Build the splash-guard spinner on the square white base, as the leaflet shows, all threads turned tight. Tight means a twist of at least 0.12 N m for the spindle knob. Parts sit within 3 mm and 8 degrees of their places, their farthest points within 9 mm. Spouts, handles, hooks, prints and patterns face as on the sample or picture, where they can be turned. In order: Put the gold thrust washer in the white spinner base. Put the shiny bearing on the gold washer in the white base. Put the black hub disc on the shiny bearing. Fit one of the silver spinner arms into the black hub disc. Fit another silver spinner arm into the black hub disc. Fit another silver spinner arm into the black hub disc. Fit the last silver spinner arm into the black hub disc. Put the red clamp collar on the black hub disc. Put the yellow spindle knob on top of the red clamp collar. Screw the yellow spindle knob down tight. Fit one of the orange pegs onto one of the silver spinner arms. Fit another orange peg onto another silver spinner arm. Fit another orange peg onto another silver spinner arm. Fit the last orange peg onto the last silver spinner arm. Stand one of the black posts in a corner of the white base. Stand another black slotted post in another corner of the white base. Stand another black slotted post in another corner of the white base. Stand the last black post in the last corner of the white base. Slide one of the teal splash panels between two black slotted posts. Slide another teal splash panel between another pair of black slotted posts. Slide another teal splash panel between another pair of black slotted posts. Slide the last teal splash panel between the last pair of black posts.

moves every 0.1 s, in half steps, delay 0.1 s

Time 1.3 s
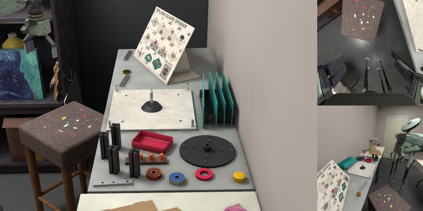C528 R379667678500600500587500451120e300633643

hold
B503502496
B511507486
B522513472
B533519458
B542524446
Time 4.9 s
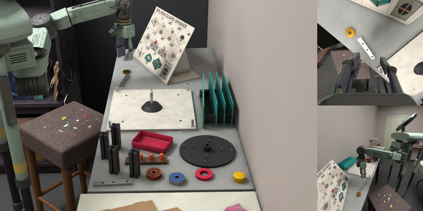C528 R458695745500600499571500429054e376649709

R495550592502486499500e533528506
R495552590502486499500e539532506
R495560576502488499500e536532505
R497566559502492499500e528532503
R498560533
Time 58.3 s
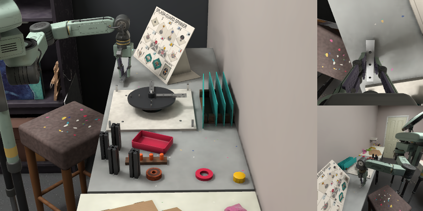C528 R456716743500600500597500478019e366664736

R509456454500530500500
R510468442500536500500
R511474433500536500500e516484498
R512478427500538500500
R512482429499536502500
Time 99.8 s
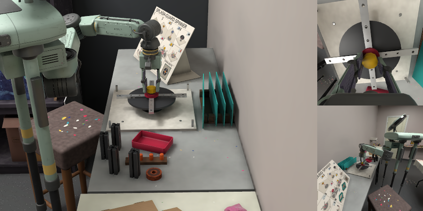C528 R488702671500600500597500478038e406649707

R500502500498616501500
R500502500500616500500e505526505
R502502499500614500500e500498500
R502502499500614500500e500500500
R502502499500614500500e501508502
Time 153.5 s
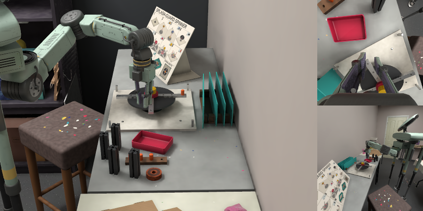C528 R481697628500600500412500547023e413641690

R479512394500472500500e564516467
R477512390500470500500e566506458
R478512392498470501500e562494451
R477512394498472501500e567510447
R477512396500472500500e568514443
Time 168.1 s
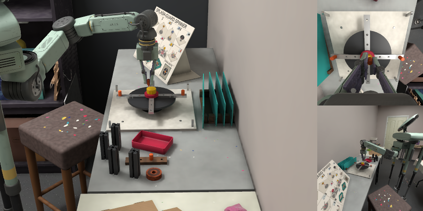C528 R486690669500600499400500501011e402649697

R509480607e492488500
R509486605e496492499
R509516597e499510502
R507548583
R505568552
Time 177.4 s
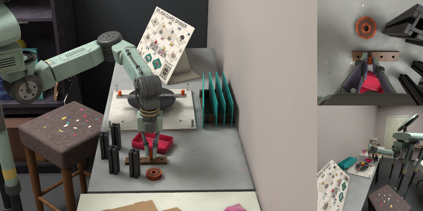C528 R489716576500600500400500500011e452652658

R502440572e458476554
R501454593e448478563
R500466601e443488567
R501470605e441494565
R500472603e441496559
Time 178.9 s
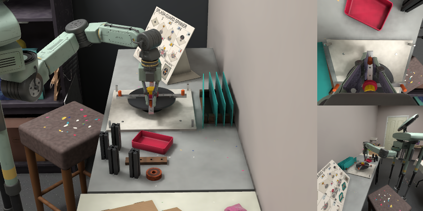C528 R488701638499600500400499500011e416650691

hold
hold
hold
R500504500
R500510500
R499514498504500501500
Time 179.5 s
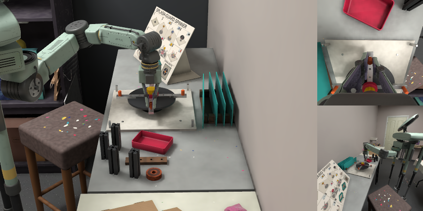C528 R488703638500600500400500500011e416652692

R499514498510500499500
R499514498512500499500
R500518500510500499500
R500524500506500500500
R500528500504500501500
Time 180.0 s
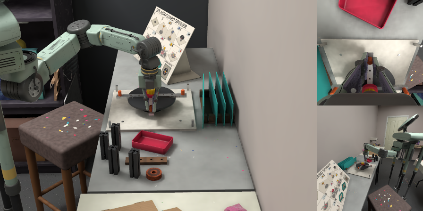C528 R488706638500600508400500500011e418651690

R500528500
R500530500
R500530500501500502500
hold
R500518500497500503500e497502503
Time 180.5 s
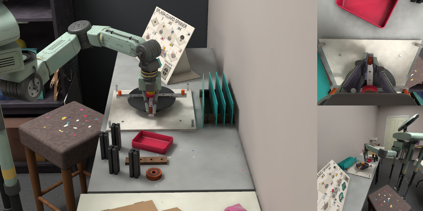C528 R488708638500599510400500500011e419651690

R501504502494500502500
R501494502486500502500
R501486504482500501500
R501488504485500500500
hold
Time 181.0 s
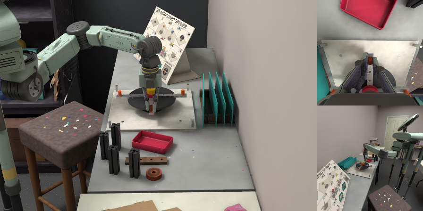C528 R488706638500600501400500500011e417652691

hold
R499500498500500500516
hold
hold
hold
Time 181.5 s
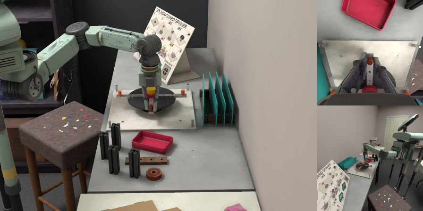C528 R488706638500600500400500500021e416653692

hold
hold
R501498502
R500486500
R500470500
R497446495
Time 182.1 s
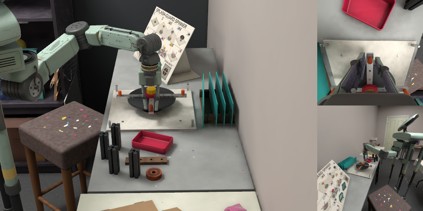C528 R488704638500600500400500500027e416653692

R491432488e499462490
R472438464501504502500e501460487
R453454440501506502516e499468490
R441474426500508500500e502478491
R437484424500510500500e506482490
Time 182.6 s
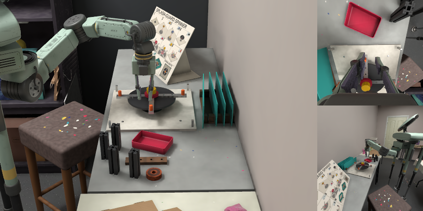C528 R481690629500600500400500503028e416645690

R434490422500510500500e510482489
R433492418498510501500e514482484
R433492418498508501500e520482480
R436496422499508502500e523480477
R445512432499508502500
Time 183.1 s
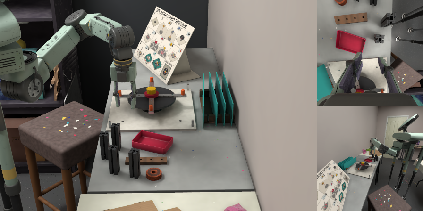C528 R463687607500600500401500512043e420638685

R457530445498506501500
R473538468498504501500
R488536487
R499522496
hold
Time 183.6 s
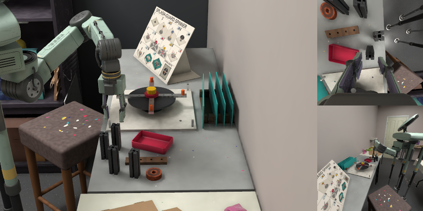C528 R457694599500600500401500515043e424639683

R500500500
hold
hold
hold
R500514500
R500530500e502504499
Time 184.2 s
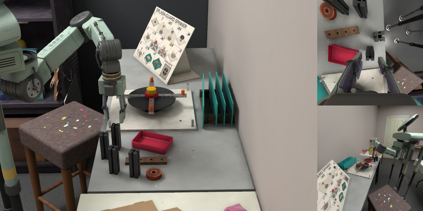C528 R457695599500600500401500515043e424640683

R500548500
R500554500
R500546500
R500530500502500499460
R500516500502500499460
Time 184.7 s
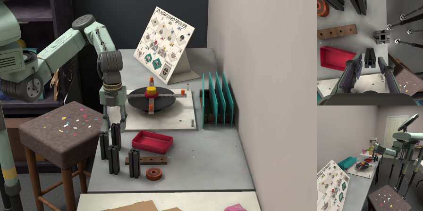C528 R457706599500600500401500515043e426644684

R500508500500500500460
R500502500500500500460
hold
hold
hold
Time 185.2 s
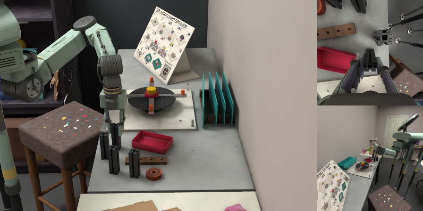C528 R457708599500600501401500515027e426645683

hold
hold
R501484502
R499464504e486482504
R497440519e470474512
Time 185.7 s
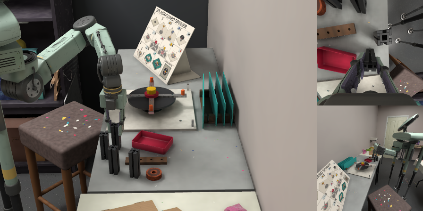C528 R457706599500600500401500515027e425643683

R492426541e453480525
R488432571500498500500e428492542
R483452593500496500500e412512552
R481472608501496502500e403526554
R479486611501496502500e399532549
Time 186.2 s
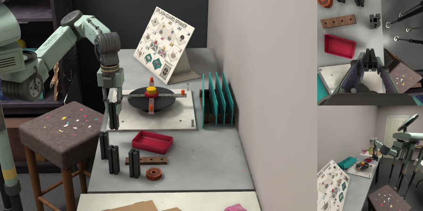C528 R454690615501600500401501513027e406643694

R480494615501496502500e386516540
R480494613500496500500e382498525
R480494613502494499500e389502517
R480496613e390492506
R480496615502496501500e400498503
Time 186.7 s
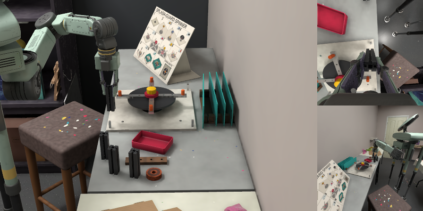C528 R448688644500600499400500509027e377646700

R480494615502496501500e410492495
R482496612500496500500e418488488
R485496616500496500500e432498491
R489494615502496499500e453512496
R492496614502496499500e465500493
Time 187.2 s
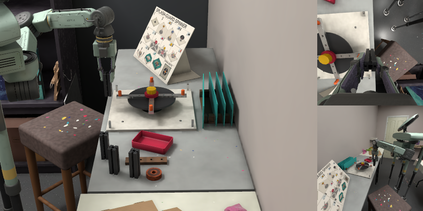C528 R444687670500600499400500506027e360645698

R499494614502496499500e476480488
R509494613502494499500e494482493
R523498610502494499500e519498503
R534506605502496499500e534508510
R528530575502496501500
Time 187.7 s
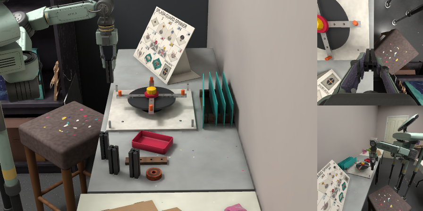C528 R444686700500600499400500502027e356644697

R517550543
R511548518
R505534505
R501516498
hold
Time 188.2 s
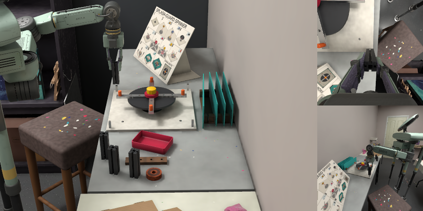C528 R448696711499600500400499500027e360650700

hold
hold
R502506499
R502512499
R500516500e500500500
R500518500500498500500
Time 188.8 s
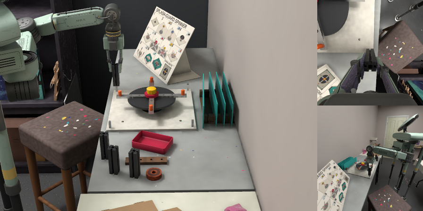C528 R448697711499600500400499500027e360651700

R500524500
R500532500
R500538500
R500540500
R500540500
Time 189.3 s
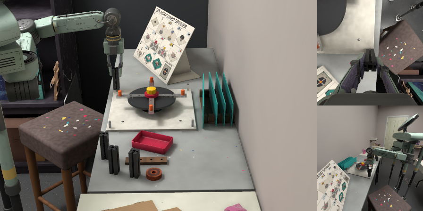C528 R448702711499600500400499499027e360652700

R500538500
R500532500
hold
hold
R500522500e500502500
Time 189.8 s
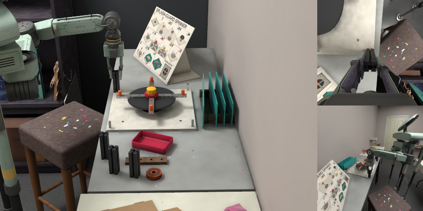C528 R448705711500600501400500499027e359655701

R500512500
R500504500
R500496500500500500500
hold
R500494500
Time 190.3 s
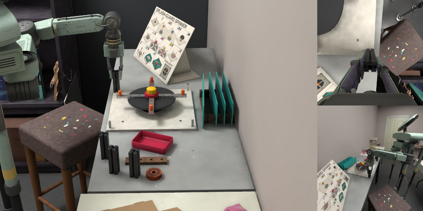C528 R448705711500600501400500499027e359654700

hold
hold
R500494500500500500511
hold
hold
hold
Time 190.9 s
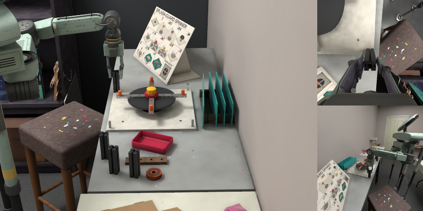C528 R448704711500600501400500499038e359653700

R500494500
R500478500
R501452496e503472495
R499428490e506460492
R500424467e506458490
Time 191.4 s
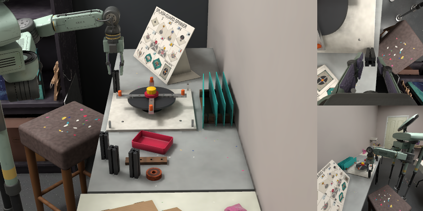C528 R448698711500600501400500499038e359651700

R499444432500502500500e499466490
R499470401500502500505e498474492
R498488389e500480494
R499498386e507484496
R499500386498502501500e514484496
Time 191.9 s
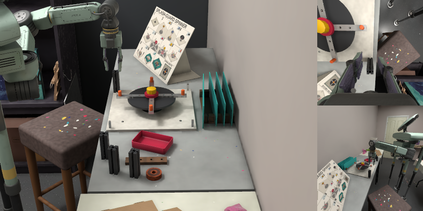C528 R448687687500600501400500499043e360642697

R499500386e522482496
R497500387e528482497
R498500389e534478495
R499500386498502501500e542472493
R499500386e556490500
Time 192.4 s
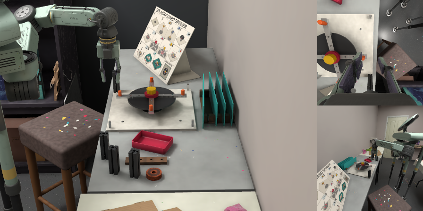C528 R448687661500600501400500500043e365637697

R499500386e569504505
R497500387e576498499
R499500385498502501500e590500495
R499500386e596500489
R499500386e611510483
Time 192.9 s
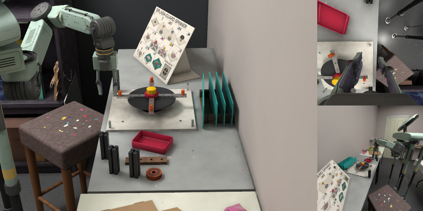C528 R448687631500600501400500502043e383634696

R498498391498502501500e608500472
R499498386e617504463
R499500386e622510452
R499500386e619508440
R500508397e609512434
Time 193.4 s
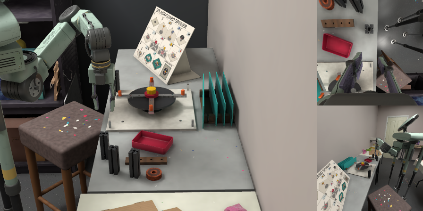C528 R448686602500600501400500503043e414635687

R499524407498502501500e595520438
R499538434e566520454
R499542465
R499530490
hold
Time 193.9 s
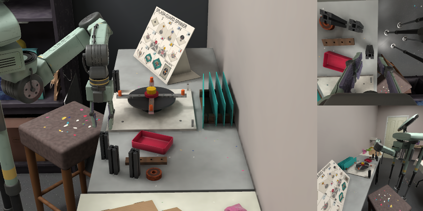C528 R448694585499600501400499504043e435639673

R500504500
hold
hold
R502514501
R502528501499500498500
